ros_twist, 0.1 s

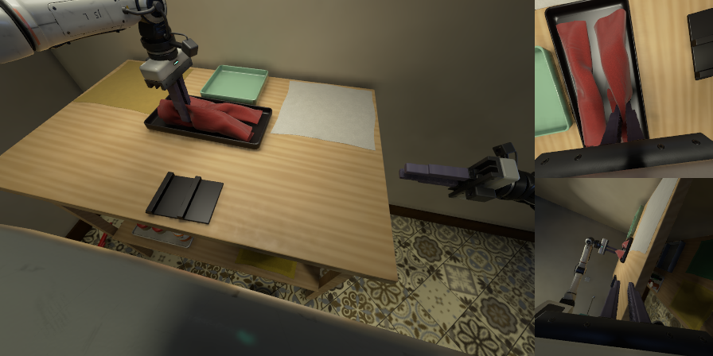R 514 -233 34, 0 100 -9, 22 -9 -97, 18. L 567 370 42, 0 0 -100, -100 4 0, 10. Base. Head 14 54. Camera 140 18 424, 56 14 -81, 25 -97 0

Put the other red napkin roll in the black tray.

right_twist: {linear: {x: 0.000, y: 0.000, z: 0.000}, angular: {x: 0.00, y: 0.00, z: 0.00}}
right_gripper: {position: 0.018}
left_twist: {linear: {x: -0.005, y: 0.000, z: -0.032}, angular: {x: 0.00, y: 0.00, z: 0.00}}
left_gripper: {position: 0.006}
cmd_vel: {linear: {x: 0.000, y: 0.000}, angular: {z: 0.00}}
head: {pan: 0.00, tilt: 0.00}
